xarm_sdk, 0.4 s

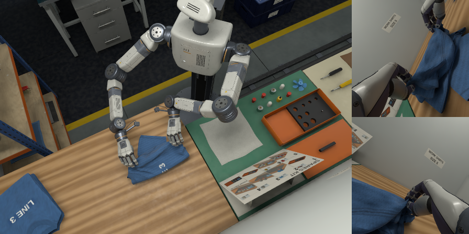R 729 -119 892, 44 50 -75, 61 44 66, 0, tips 15 45 122, 24 56 125, 4 56 126, -13 50 122, -27 51 110. L 544 44 892, 38 43 -82, -89 -8 -45, 2, tips 17 -44 122, 21 -62 126, 4 -60 126, -13 -54 122, -28 -55 109. Base. Camera 952 256 2201, -38 -19 -91, -36 93 -4
right.set_servo_cartesian([728.6, -118.8, 892.1, 138.7, -6.5, 131.4])
right.set_gripper_position(0)
right.move_thumb(15.5, 45.3, 121.9)
right.move_index(24.0, 56.0, 125.4)
right.move_middle(3.7, 55.7, 125.6)
right.move_ring(-12.9, 49.9, 121.6)
right.move_little(-27.3, 51.4, 109.5)
left.set_servo_cartesian([544.0, 43.7, 891.7, -151.0, 20.8, -73.7])
left.set_gripper_position(17)
left.move_thumb(17.4, -44.0, 121.6)
left.move_index(20.8, -62.2, 126.0)
left.move_middle(4.0, -59.6, 125.9)
left.move_ring(-13.1, -54.0, 121.9)
left.move_little(-27.9, -55.2, 109.3)
base.move(0.0, 0.0, 0.0)

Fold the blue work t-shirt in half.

right.set_servo_cartesian([721.4, -127.0, 868.1, 138.7, -6.5, 131.4])
right.move_thumb(18.6, 69.2, 109.1)
right.move_index(20.3, 39.1, 117.8)
right.move_middle(5.0, 45.8, 120.6)
right.move_ring(-12.8, 49.8, 121.6)
right.move_little(-27.2, 51.4, 109.5)
left.set_servo_cartesian([537.0, 34.9, 869.0, -151.7, 20.6, -74.0])
left.set_gripper_position(0)
left.move_thumb(18.7, -67.1, 109.8)
left.move_index(20.1, -42.4, 118.3)
left.move_middle(4.5, -49.6, 121.3)
left.move_ring(-13.0, -53.1, 121.6)
left.move_little(-27.9, -55.2, 109.4)
